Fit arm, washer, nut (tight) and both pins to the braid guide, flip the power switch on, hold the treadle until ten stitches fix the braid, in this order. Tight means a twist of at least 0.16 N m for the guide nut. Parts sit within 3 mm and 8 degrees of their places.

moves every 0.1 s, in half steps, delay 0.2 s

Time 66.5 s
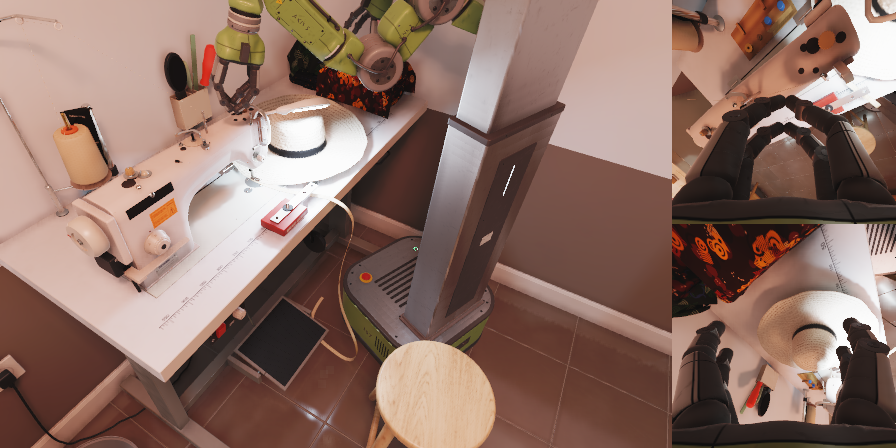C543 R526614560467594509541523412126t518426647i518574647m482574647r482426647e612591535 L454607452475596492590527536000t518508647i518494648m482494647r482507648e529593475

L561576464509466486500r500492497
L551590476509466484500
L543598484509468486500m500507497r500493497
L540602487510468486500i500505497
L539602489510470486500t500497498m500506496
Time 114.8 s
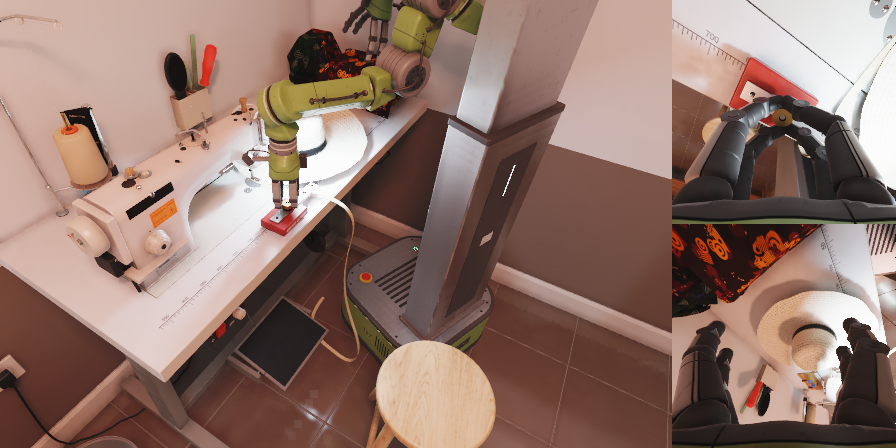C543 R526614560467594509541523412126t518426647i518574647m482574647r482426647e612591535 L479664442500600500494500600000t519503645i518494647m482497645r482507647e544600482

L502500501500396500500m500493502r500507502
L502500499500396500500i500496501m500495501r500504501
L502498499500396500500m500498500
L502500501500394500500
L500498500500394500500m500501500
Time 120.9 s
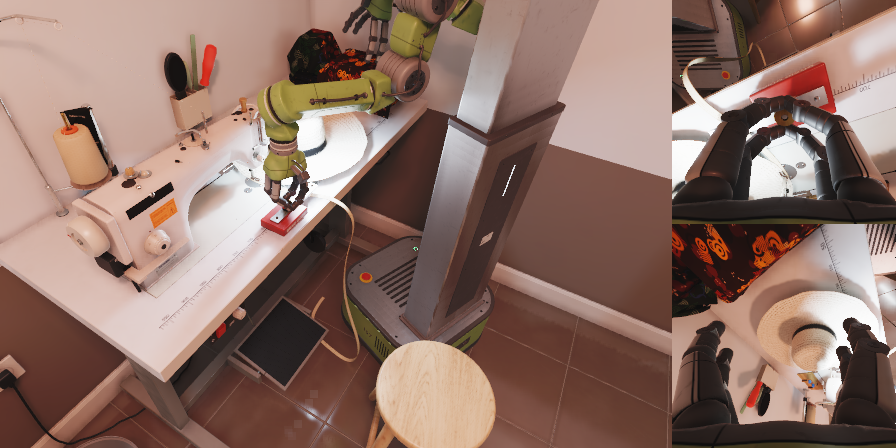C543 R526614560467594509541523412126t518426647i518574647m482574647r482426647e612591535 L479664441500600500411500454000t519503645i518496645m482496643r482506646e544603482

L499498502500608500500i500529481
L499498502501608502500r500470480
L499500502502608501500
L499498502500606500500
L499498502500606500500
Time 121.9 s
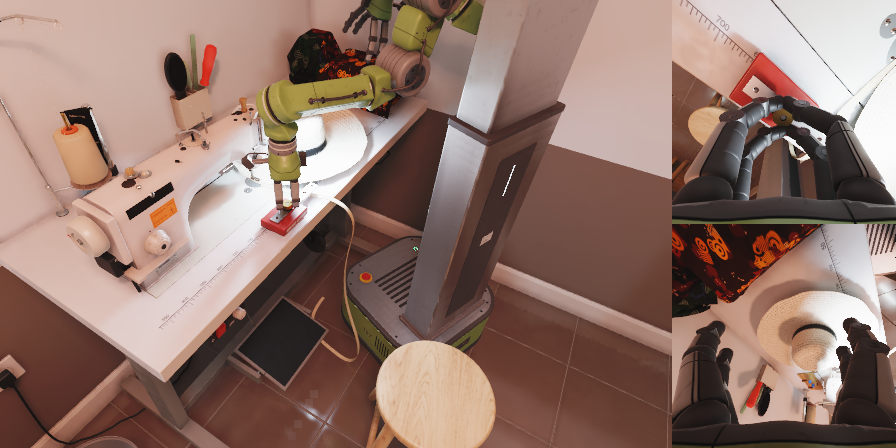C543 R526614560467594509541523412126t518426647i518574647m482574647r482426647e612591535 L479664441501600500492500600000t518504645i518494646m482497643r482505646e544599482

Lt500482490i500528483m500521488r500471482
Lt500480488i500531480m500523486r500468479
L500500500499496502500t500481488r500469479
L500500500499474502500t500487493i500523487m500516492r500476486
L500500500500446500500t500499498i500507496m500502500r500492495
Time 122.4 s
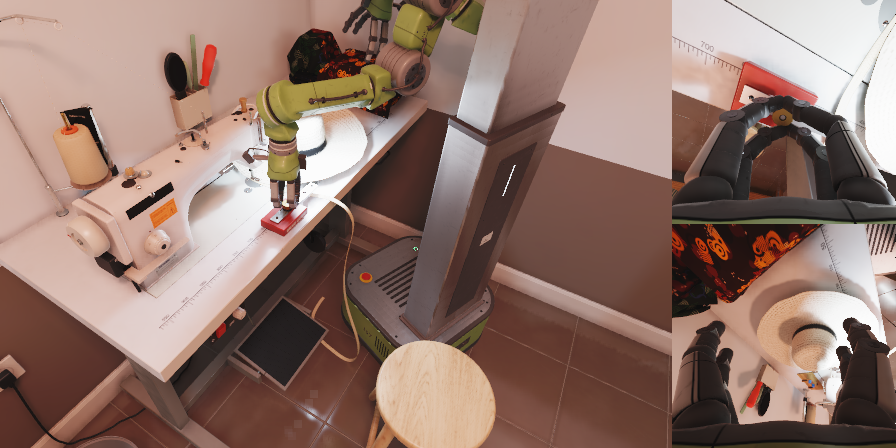C543 R526614560467594509541523412126t518426647i518574647m482574647r482426647e612591535 L479664442500600500512499599000t519504645i518494646m482498642r482506646e544599482

L500500500500420500500t500507501i500495500m500491504r500506500
L500500500500402500500t500507501i500494501m500490504r500508501
L500498500500392500500i500494501m500491503r500509502
L500500500500392500500m500494502
L502500501500392500500m500498501
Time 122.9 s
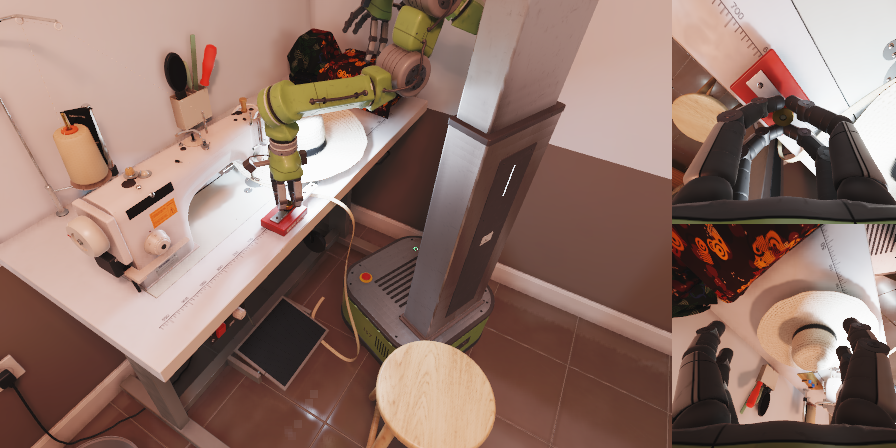C543 R526614560467594509541523412126t518426647i518574647m482574647r482426647e612591535 L479664441500600500458500591001t519510646i518492645m482492646r482508645e544600482

L502500501500394500500
L502498501500394500500m500501499
L502498501500392500500
L502500501500392500500
L500500500500392500500
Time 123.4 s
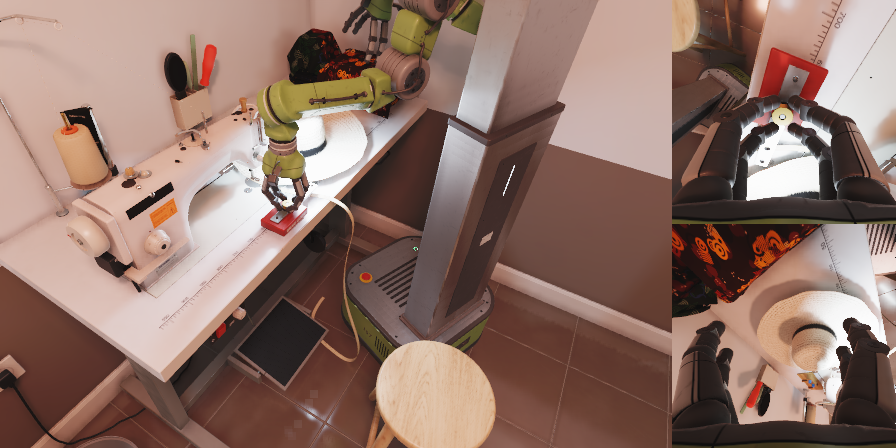C543 R526614560467594509541523412126t518426647i518574647m482574647r482426647e612591535 L479664441500600500401500513008t519512646i518488646m482487647r482512646e544602482

L502500501500394500500
L502498501500396500500
L500498500500406500500
L501500498500422500500
L502500499500456500500
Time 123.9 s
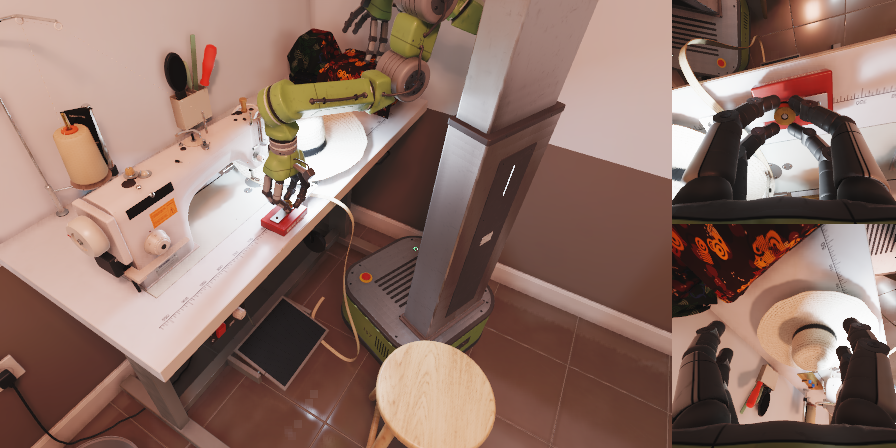C543 R526614560467594509541523412126t518426647i518574647m482574647r482426647e612591535 L479664442500600500435500424008t519512646i518488646m482488646r482512646e544603482

L502498501500484500500
hold
hold
hold
hold
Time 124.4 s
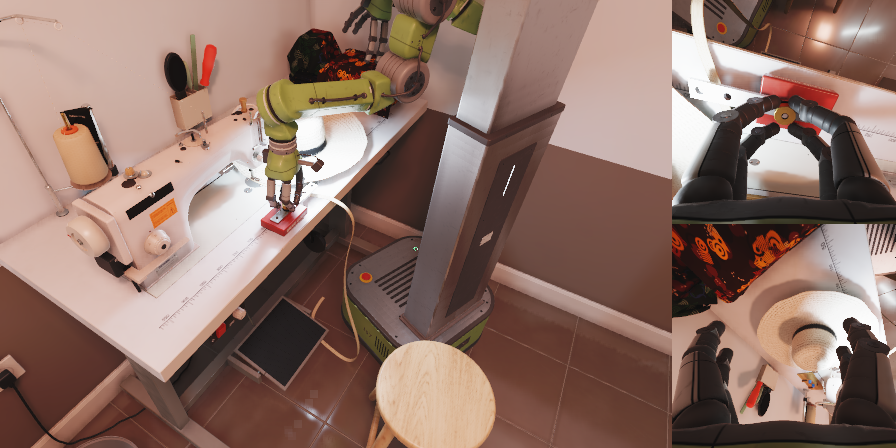C543 R526614560467594509541523412126t518426647i518574647m482574647r482426647e612591535 L479664442500600499468499405008t519512646i518488646m482488646r482512646e544603482

hold
hold
Lt500506500i500494500m500494500r500506500
Lt500510500i500489500m500490500r500510500
hold
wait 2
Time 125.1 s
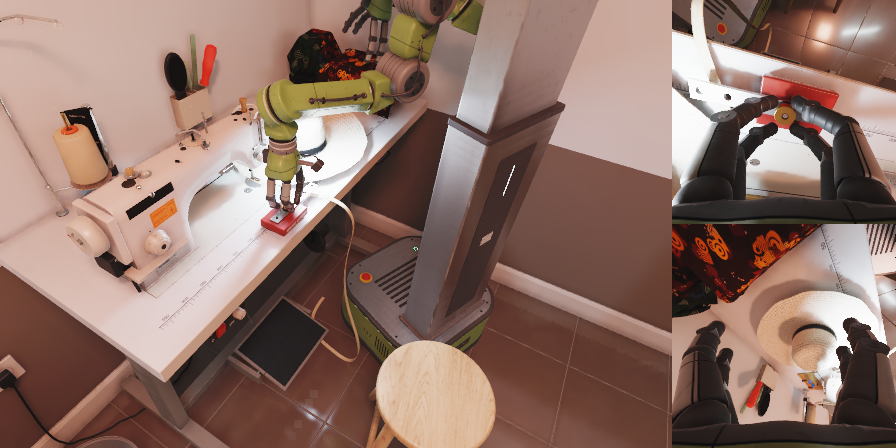C543 R526614560467594509541523412126t518426647i518574647m482574647r482426647e612591535 L479664442500600500467500405017t519517647i518484646m482484646r482517646e544603482

hold
L500500500
hold
L496500501
L491498503
L486498506
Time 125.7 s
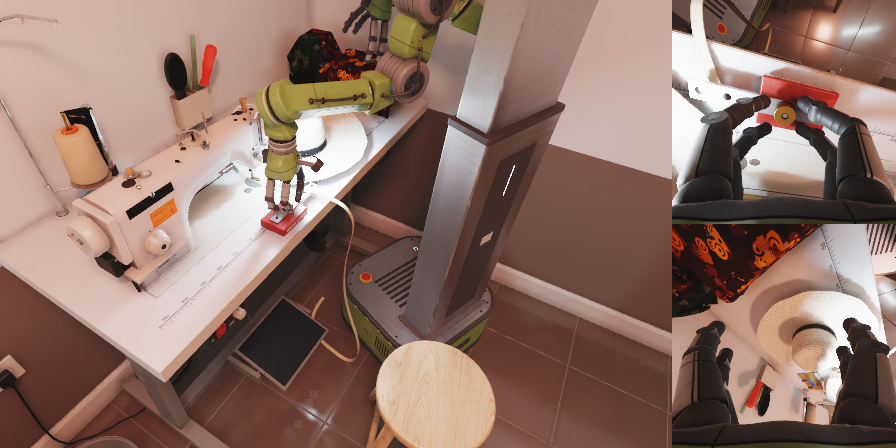C543 R526614560467594509541523412126t518426647i518574647m482574647r482426647e612591535 L478664442500600500467500405029t519522647i518477646m482478646r482522646e544603482

L484498505
L486498506
L490500505
L493500502
L498498501
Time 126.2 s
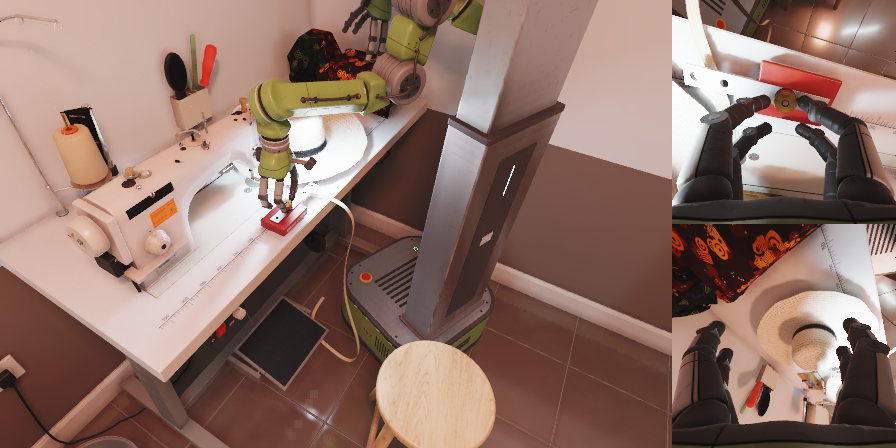C543 R526614560467594509541523412126t518426647i518574647m482574647r482426647e612591535 L474664443500600499467499405029t519522647i518477646m482478646r482522646e542604481

hold
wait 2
L505500497
L506500495
L506500495
hold
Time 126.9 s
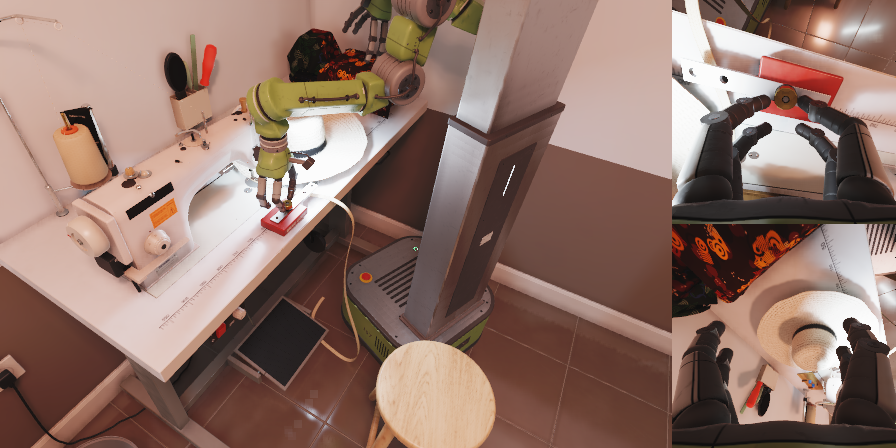C543 R526614560467594509541523412126t518426647i518574647m482574647r482426647e612591535 L474664443500600500467500405029t519522647i518477646m482478646r482522646e542604480

hold
hold
Lt500495500i500504500m500504500r500495500
hold
Lt500495500i500504500m500504500
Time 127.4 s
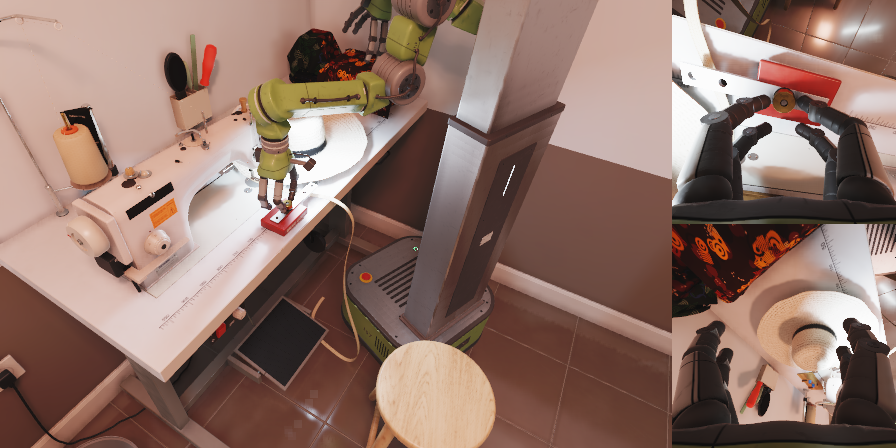C543 R526614560467594509541523412126t518426647i518574647m482574647r482426647e612591535 L474664443500600500467500405029t519522647i518477646m482478646r482522646e542604480

Lt499500500i500505500m500504500r500495500
Li500499500m500504500r500495500
Lt500501500m500504500
Li500499500m500504500r500495500
Lm500504500r500495500
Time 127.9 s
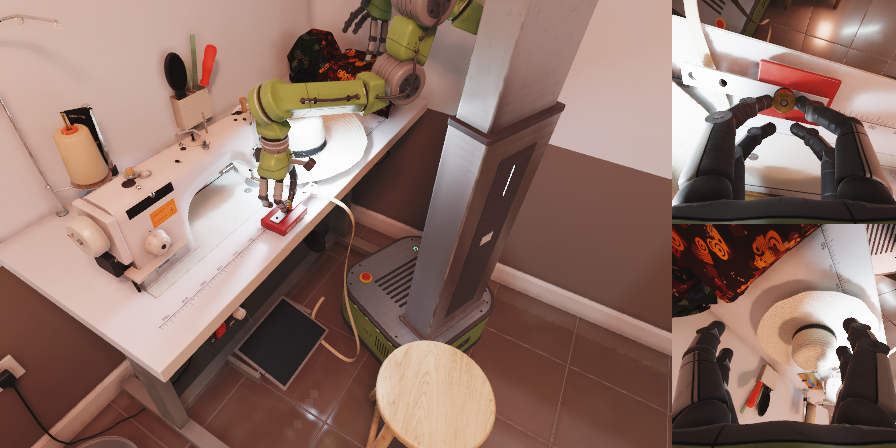C543 R526614560467594509541523412126t518426647i518574647m482574647r482426647e612591535 L474664443500600500467500405023t518519647i518480647m482484646r482515647e542604480

Lm500504500r500495500
Lm500504500r500495500
Lm500504500r500495500
Lm500504500r500495500
Lm500504500
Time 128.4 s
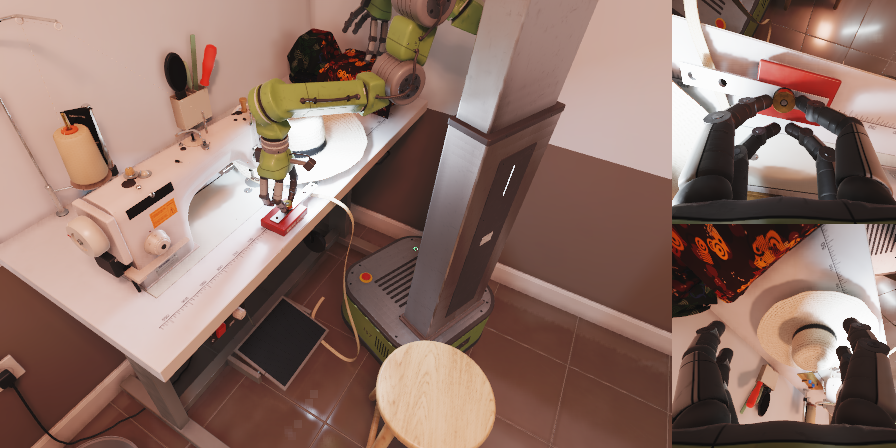C543 R526614560467594509541523412126t518426647i518574647m482574647r482426647e612591535 L474664443500600500467500405024t518520647i518479647m482489646r482508647e542604480

Lm500505500
Lt500496499i500505499m500504499r500495498
Lt500491497i500513496m500511495r500488494
Lt500486494i500520492m500518490r500480489
Lt500485494i500520491m500519489r500479488
Li500520492r500480489
Lm500518490
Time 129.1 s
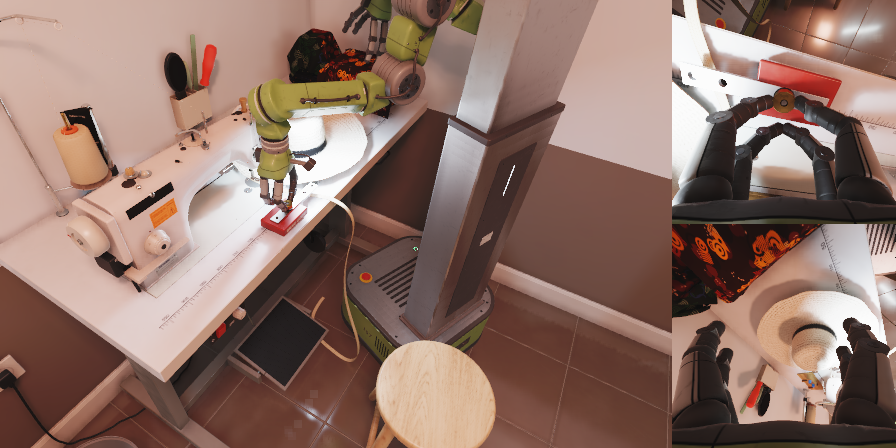C543 R526614560467594509541523412126t518426647i518574647m482574647r482426647e612591535 L474664443500600500467500405019t519517646i518482646m482494646r482504646e542604480

L504498501500506500500
L503498503500516500500
L503498503500526500500
L505498506500534500500
L505498506500538500500
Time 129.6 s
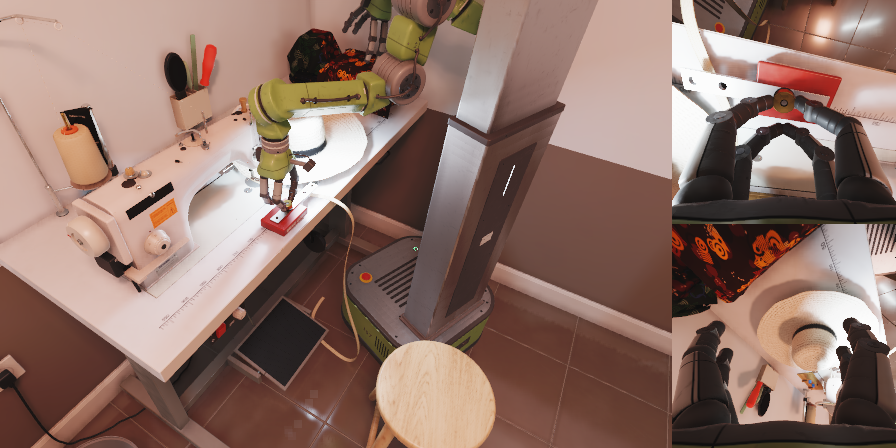C543 R526614560467594509541523412126t518426647i518574647m482574647r482426647e612591535 L475664443500600500460500408019t519517646i518482646m482494646r482504646e542604480

L506498506500538500500
L507498504500538500500
L507498504500538500500
L507498504500538500500
L507498504500538500500
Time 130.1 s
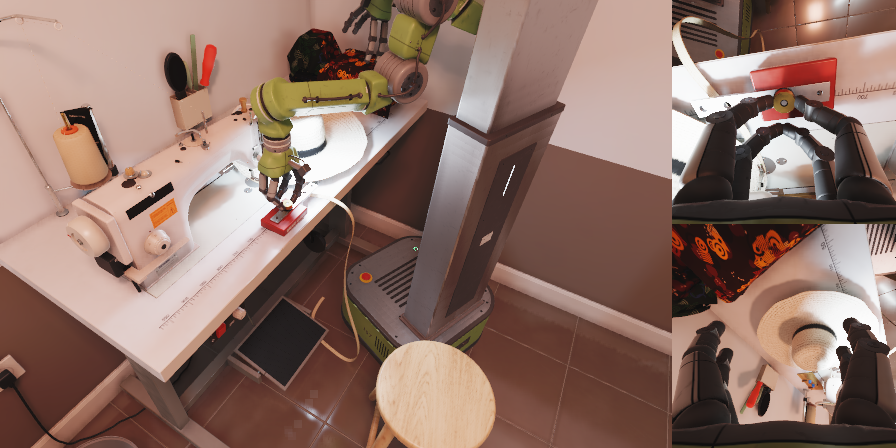C543 R526614560467594509541523412126t518426647i518574647m482574647r482426647e612591535 L475664444500600500431500428019t519517646i518482646m482494646r482504646e543603481

L506498502500528500500
hold
L502498501500504500500
hold
hold
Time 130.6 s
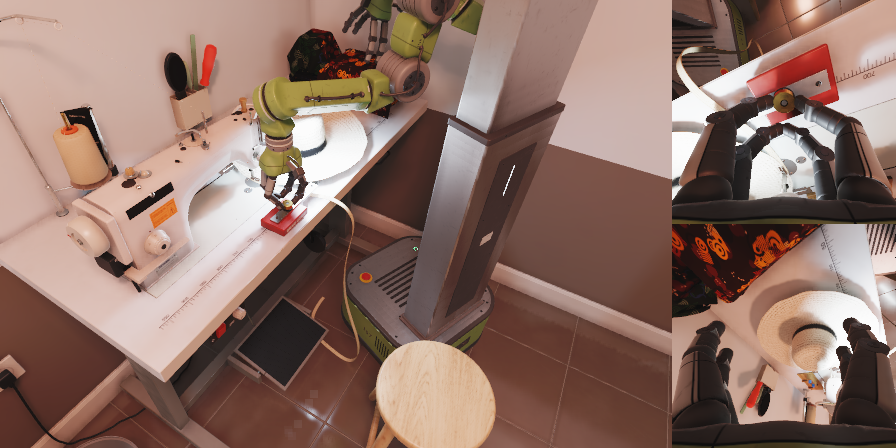C543 R526614560467594509541523412126t518426647i518574647m482574647r482426647e612591535 L476664445500600500416500445019t519517646i518482646m482494646r482504646e544603482

L504498501500508500500
L504498501500516500500
L506498502500520500500
L506498502500524500500
L506498502500526500500
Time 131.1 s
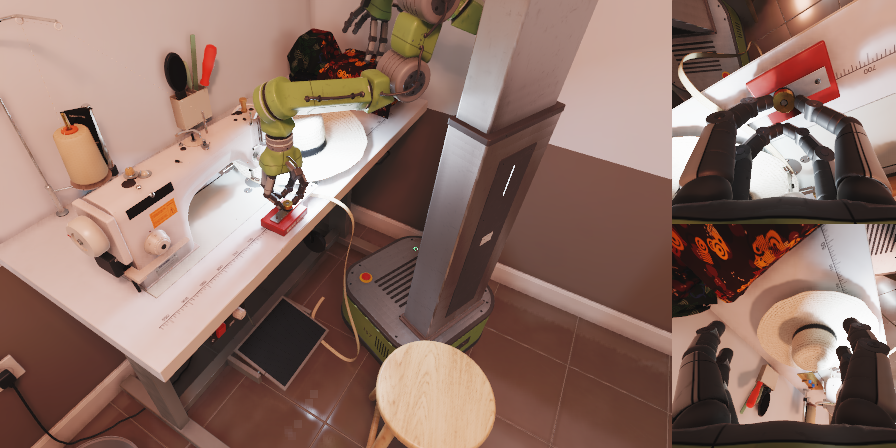C543 R526614560467594509541523412126t518426647i518574647m482574647r482426647e612591535 L477664445500600500412500452019t519517646i518482646m482494646r482504646e544603482

L506498502500528500500
L506498500500528500500
L506498500500528500500
L506498500500526500500
L506498500500524500500
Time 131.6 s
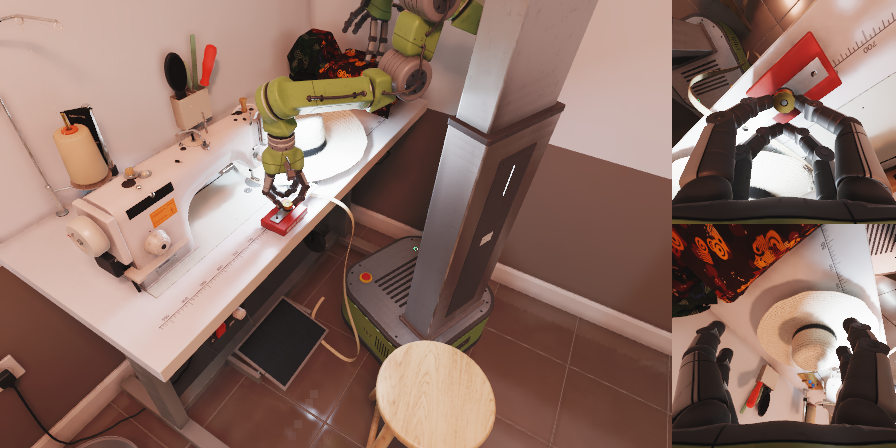C543 R526614560467594509541523412126t518426647i518574647m482574647r482426647e612591535 L478664446500600500403500474019t519517646i518482646m482494646r482504646e545602482

L504500499500514500500
L502500501500506500500i501520492
Li501520492
Li502520492
Li502520492
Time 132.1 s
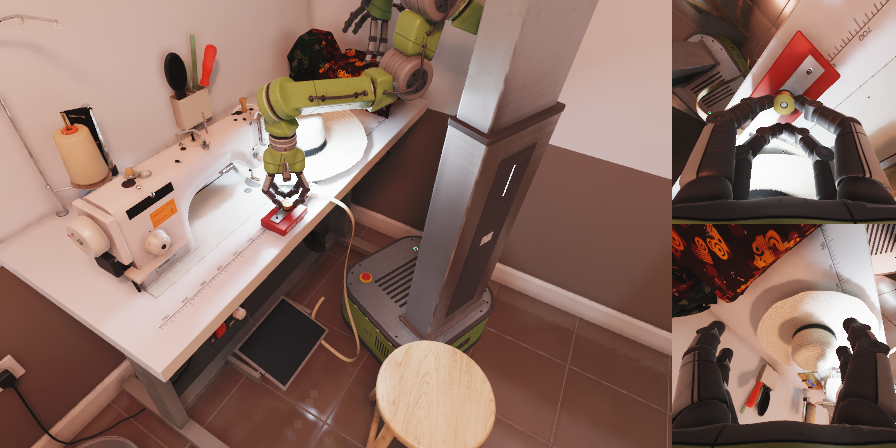C543 R526614560467594510541523412126t518426647i518574647m482574647r482426647e612591535 L478664445500600500401500488019t519517646i518482646m482494646r482504646e546602483

Li502520492
Li502521491m500519490r500479489
Lt499478490i502530485m500528482r500470481
Lt499477489i502533483m500530480r500468479
L503498505502504501500t499476489i502533483m500531480
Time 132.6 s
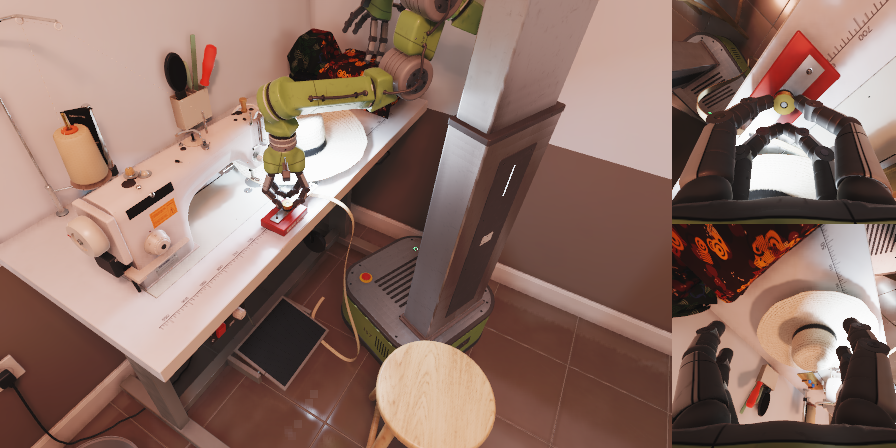C543 R526614560467594509541523412126t518426647i518574647m482574647r482426647e612591535 L478664445500600500401500488019t519517646i518482646m482494646r482504646e546602483

L503498505502508501500i502533483
L505498506500514500500i502532483
L505498506500520500500i502532483
L505500506500522500500i502532483
L505498504500524500500i502532483
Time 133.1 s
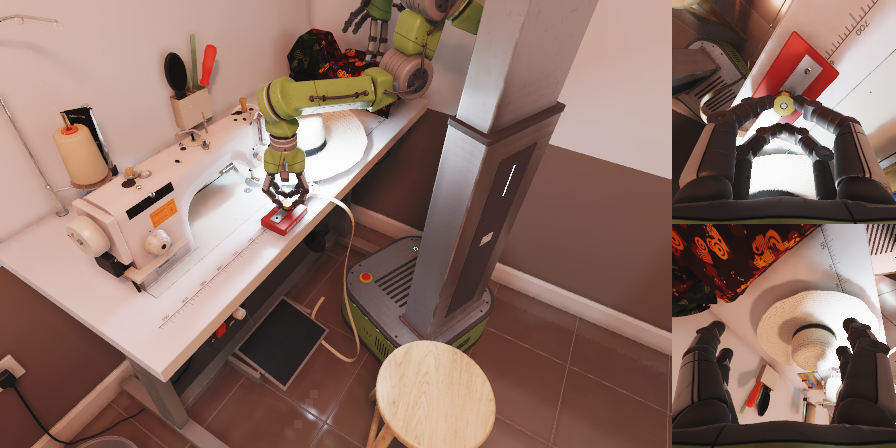C543 R526614560467594510541523412126t518426647i518574647m482574647r482426647e612591535 L479664445500600500400500496017t519516646i518483646m482494646r482504646e546602483

L506498506500524500500i502532483
L505498506502524501500i502532483
L505498506502518501500i502532483
Lt499479489i502531484
Li503530484
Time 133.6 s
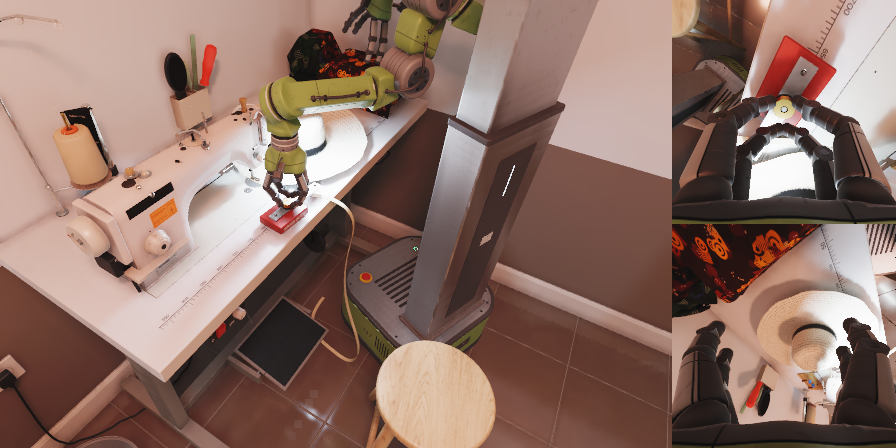C543 R526614560467594510541523412126t518426647i518574647m482574647r482426647e612591535 L479664445500600500402500517014t519515646i518484646m482494646r482504646e547601483

Li503530484
Li503530484
Li503530484
Li503530484
Li503530484
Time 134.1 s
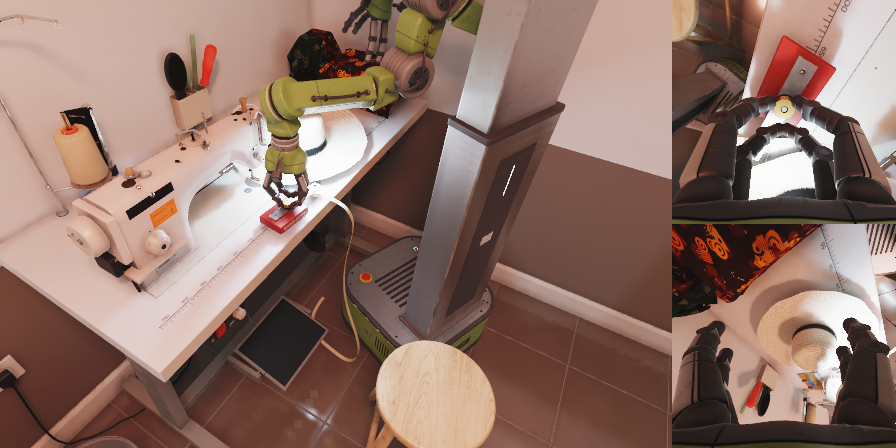C543 R526614560467594510541523412126t518426647i518574647m482574647r482426647e612591535 L479664445499600500402499519014t519515646i518484646m482494646r482504646e547601483

Li503530484
Li503530484
Lt499488495i502518493m500518491r500481490
Lt500499499i500502499m500502499r500498499
Lt500501500i500499500m500499500r500501500
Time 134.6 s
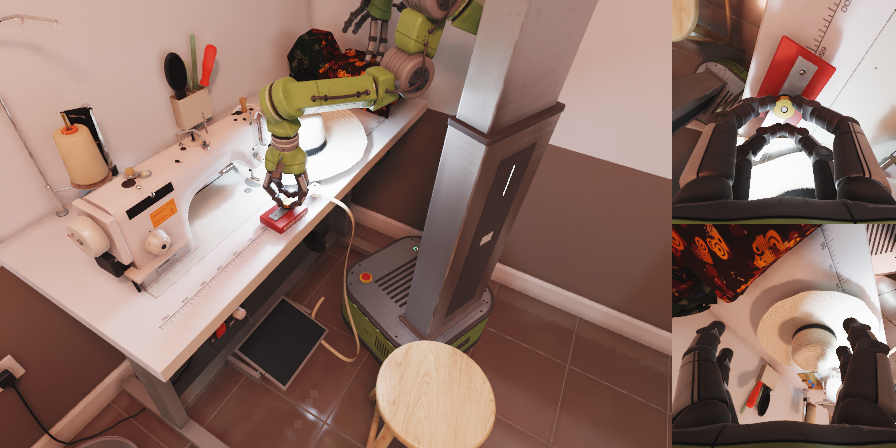C543 R526614560467594509541523412126t518426647i518574647m482574647r482426647e612591535 L479664445499600500402499519014t519515646i518484646m482494646r482504646e547601483

Lt500501500i500499500m500499500r500501500
Lt500501500i500498500m500499500r500501500
L502500501t500502500i500498500m500498500r500502500
Lt499508500i500491500m500489500r500511500
L502500501t499509500i500492500m500487500r500516500
Lt499507500i500495500m500488500
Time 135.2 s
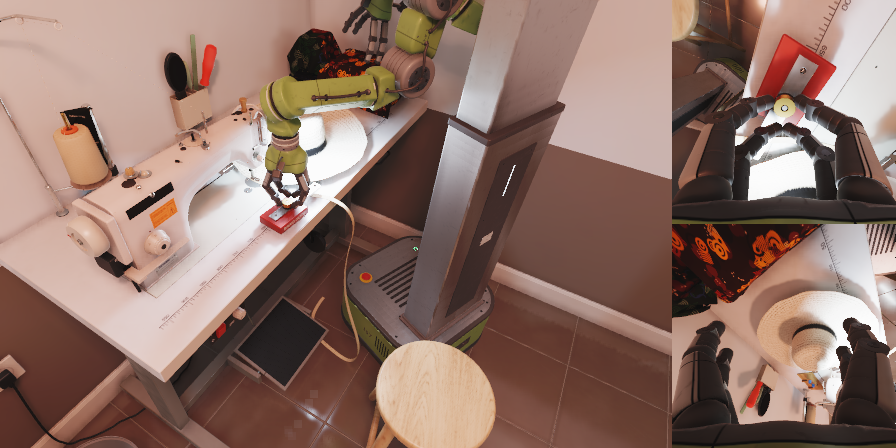C543 R526614560467594509541523412126t518426647i518574647m482574647r482426647e612591535 L480664446500600500402500519021t520518646i518481646m482491647r482506647e547601483

Lt499501500i500500501r500509500
Lt500497500i500503500
L501498502
L500498506i500502500
L500498508t500499500
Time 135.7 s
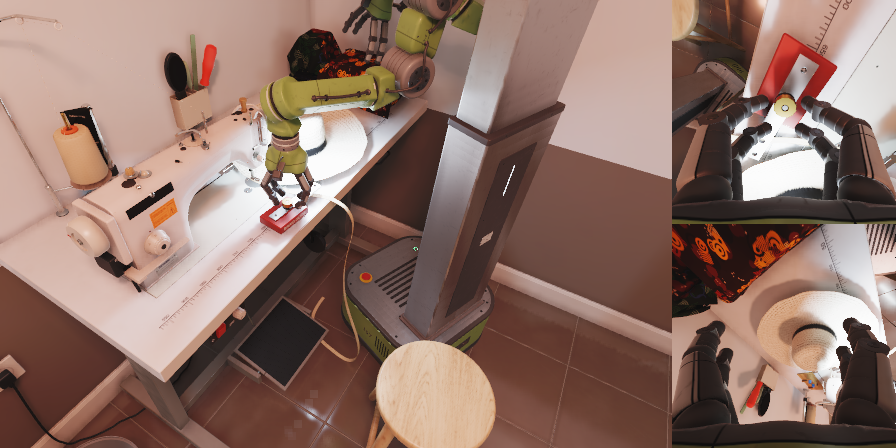C543 R526614560467594509541523412126t518426647i518574647m482574647r482426647e612591535 L480664446500600500402500519034t518525646i518475647m482478647r482522647e547601483

L500498506
L501498504
L501498502
hold
hold
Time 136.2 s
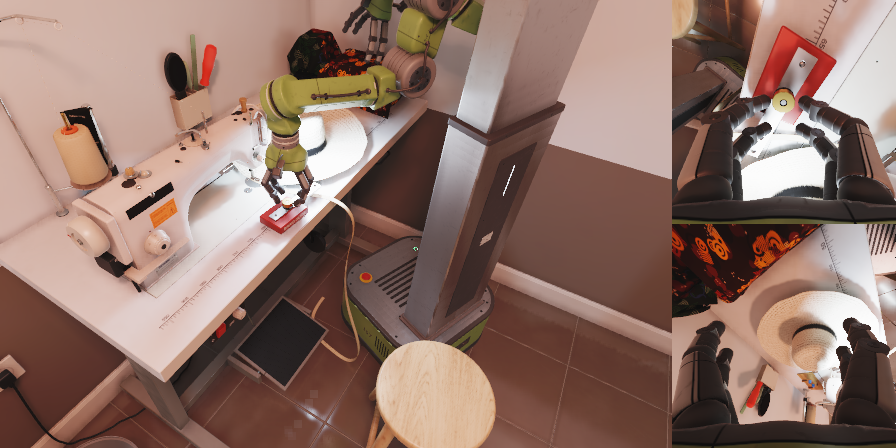C543 R526614560467594509541523412126t518426647i518574647m482574647r482426647e612591535 L479664448500600500402500519030t519523646i518477647m482477647r482523647e548601483

hold
hold
hold
hold
hold
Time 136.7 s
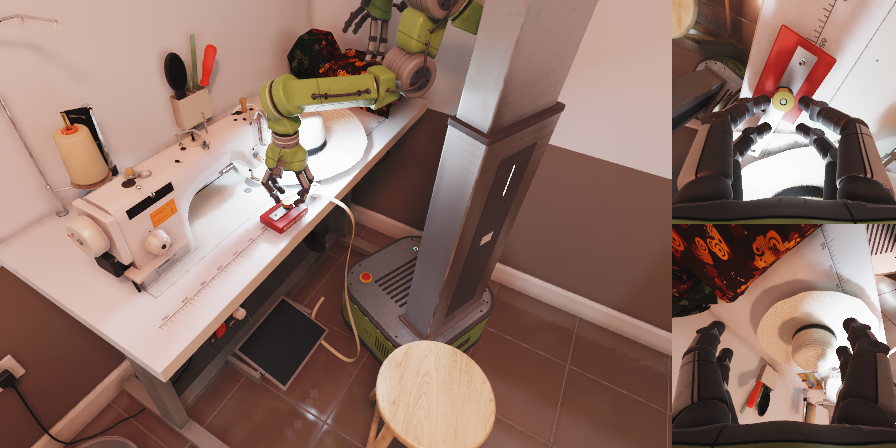C543 R526614560467594509541523412126t518426647i518574647m482574647r482426647e612591535 L479664448500600500402500519030t519523646i518477647m482477647r482523647e548601483

hold
hold
hold
hold
Lt500498500i500503500m500503500r500497500
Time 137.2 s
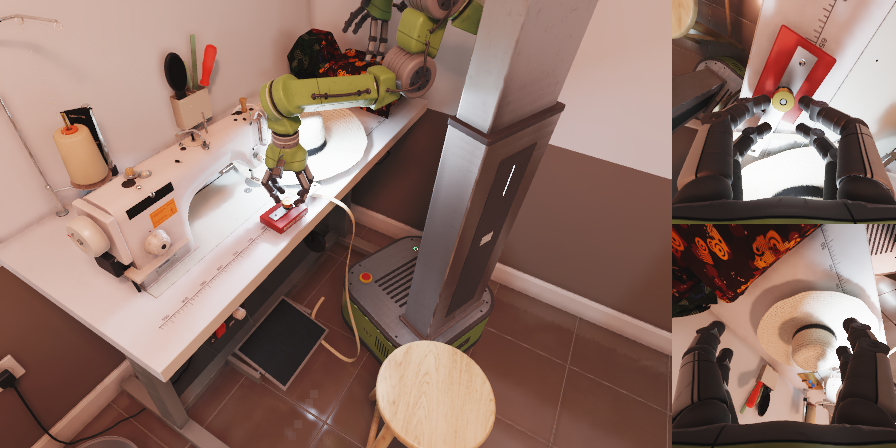C543 R526614560467594509541523412126t518426647i518574647m482574647r482426647e612591535 L479664448500600500402500519030t519523646i518477647m482477647r482523647e548601483

L502500501t500495500i500505500m500505500r500495500
Li500505500r500495500
Lt500496500i500505500m500505500r500495500
Lt500496500i500500499m500505500r500495500
Lt499500500m500505500r500495500
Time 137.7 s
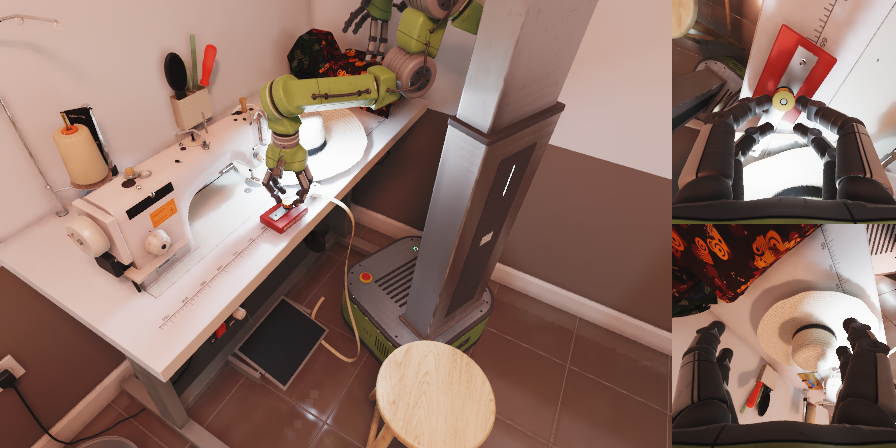C543 R526614560467594509541523412126t518426647i518574647m482574647r482426647e612591535 L480664448500600500402500519023t519519646i518480647m482481647r482519647e548601483

Lt500501500m500505500r500495500
Lt500501500m500505500r500495500
Li500499500m500505500r500495500
Lm500505500r500495500
Lm500505500r500494500
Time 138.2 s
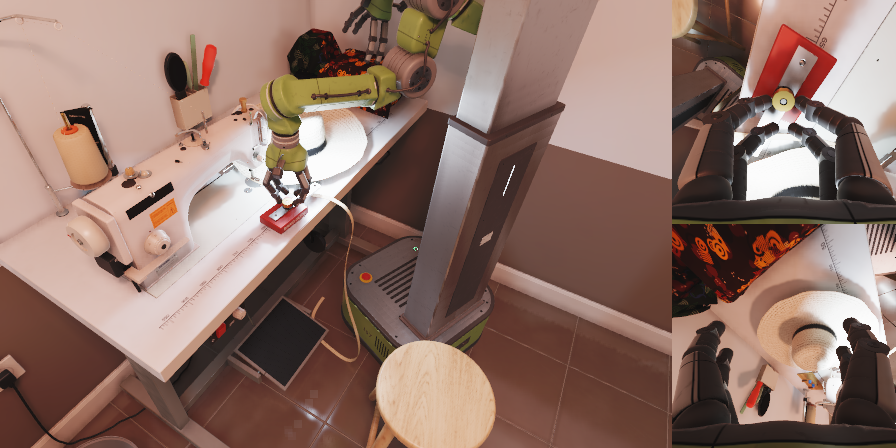C543 R526614560467594509541523412126t518426647i518574647m482574647r482426647e612591535 L480664448500600500402500519024t518519647i518479646m482488647r482512647e548601483

Lm500505500r500495500
Lt500494498i500507498m500506497r500493497
Lt500485494i500520493m500519490r500481489
Lt500498500i500500501m500503500r500498500
Lt500492497i500510497m500513494r500487494
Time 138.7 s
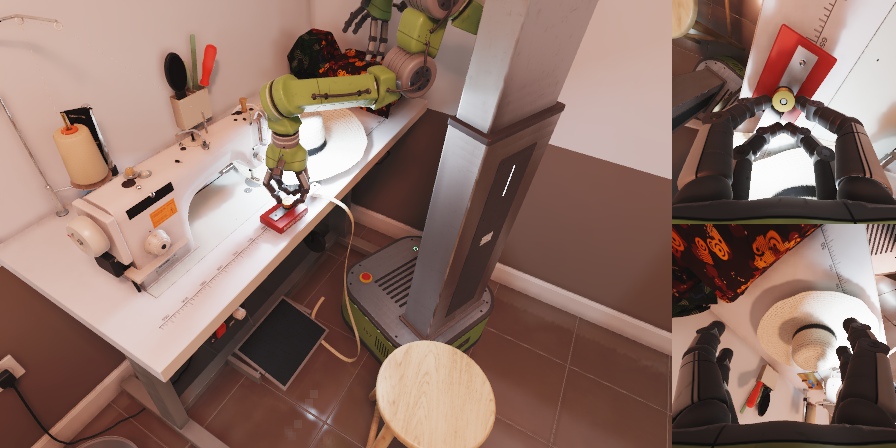C543 R526614560467594509541523412126t518426647i518574647m482574647r482426647e612591535 L480664448500600500402500519023t518518647i518479646m482493647r482506647e548601483

Lt500484493i500523490m500525486r500475486
Lt500477488i500533483m500533477r500466477
Lt500478489i500531484m500532479r500467478
Lt500478489m500532479
hold
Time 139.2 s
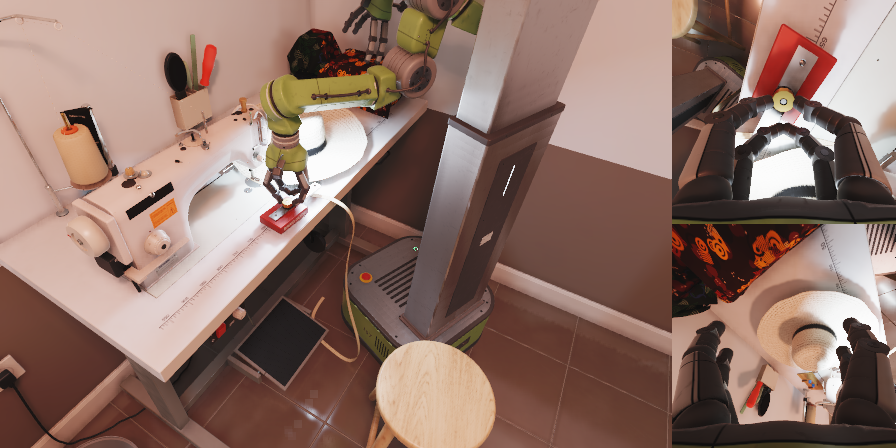C543 R526614560467594509541523412126t518426647i518574647m482574647r482426647e612591535 L479664448500600500402500519018t518516646i518482646m482495646r482505646e548601483

L502498499500502500500
L502500499500504500500
L504500499500508500500
L504500499500514500500
L504502499500518500500
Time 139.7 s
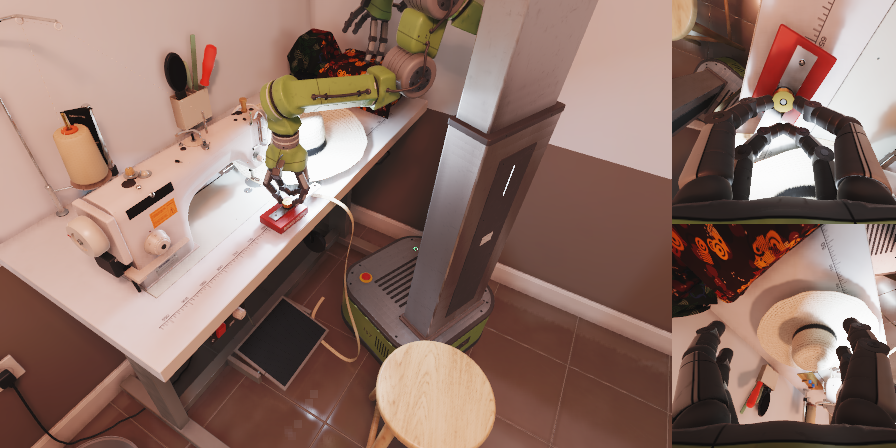C543 R526614560467594509541523412126t518426647i518574647m482574647r482426647e612591535 L480664448500600500402500522018t518516646i518482645m482495646r482504646e548601483

L507502498500522500500
L507502498500524500500
L505502497500522500500
L505502497500520500500
L504502499500518500500
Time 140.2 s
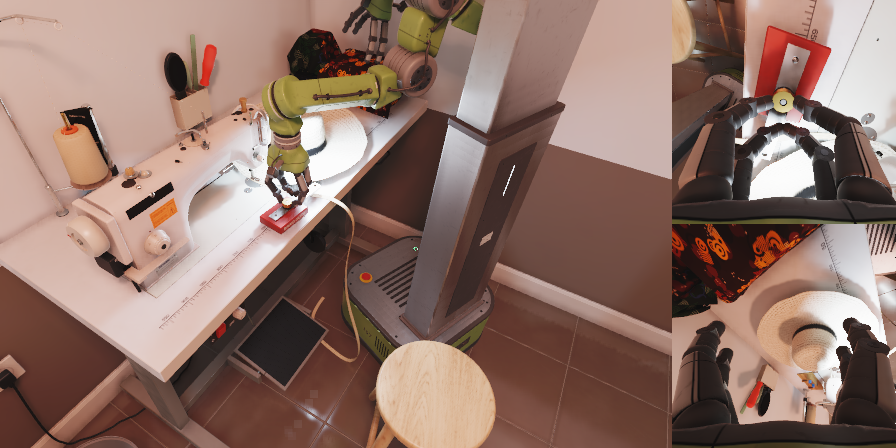C543 R526614560467594509541523412126t518426647i518574647m482574647r482426647e612591535 L480664447500600500408500539017t519516645i518482645m482495646r482504646e548601484

L504502499500512500500
hold
hold
Lt499483493i500524490m500525486r500475485
Lt500494498i500509497m500509496r500491496
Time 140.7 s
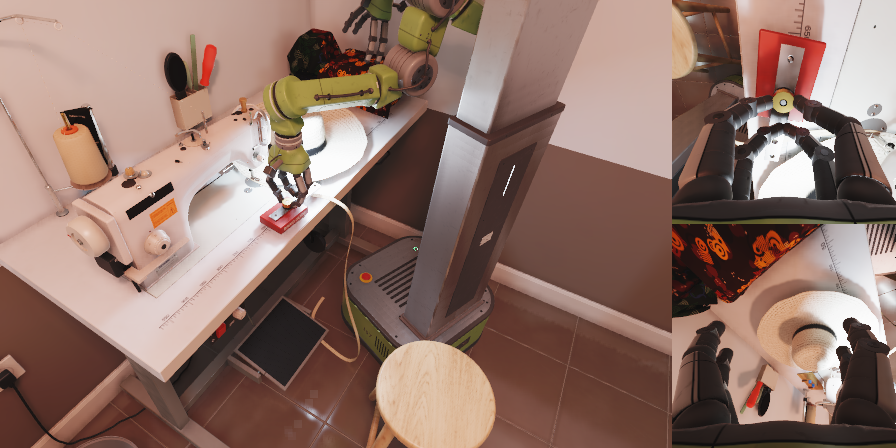C543 R526614560467594509541523412126t518426647i518574647m482574647r482426647e612591535 L481664447499600500412499548017t519516645i518482645m482495646r482504646e549600484

Lt500501500i500499500m500499500r500501500
Lt500501500m500499500r500501500
Lt500501500i500498500m500499500r500501500
Lt500501500i500498500m500498500r500502500
Lt499505499i500494500m500494499r500506499
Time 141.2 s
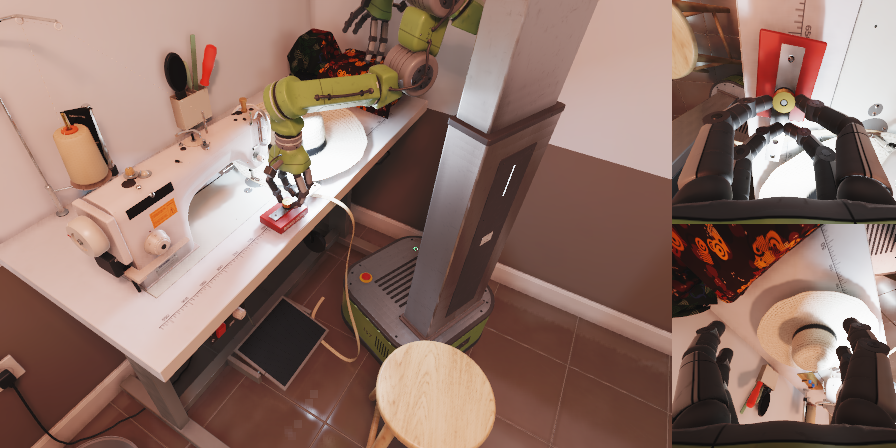C543 R526614560467594509541523412126t518426647i518574647m482574647r482426647e612591535 L481665447500600500413500549022t520518646i518480645m482493647r482507647e549600484

Lt499508500i500493501m500487500r500513500
Li500495501m500487500r500514500
Lt499502501i500499501
L500494500t500498501i500502500m500495500
L500472500t500496500i500504500
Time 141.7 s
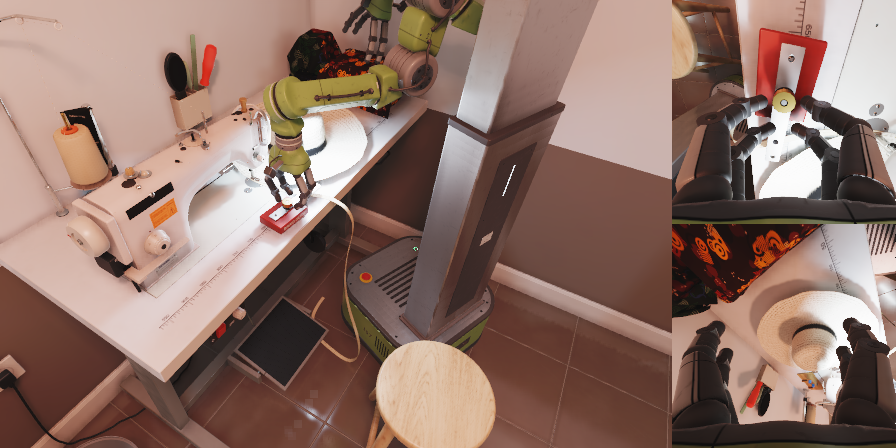C543 R526614560467594509541523412126t518426647i518574647m482574647r482426647e612591535 L481665447500600500413500549036t519526646i518474646m482481647r482519647e549600484

L500450500500498500500
L494438498499488502500t500499500
L489436496500476506500
L485432493501468509500
L483432493501464509500
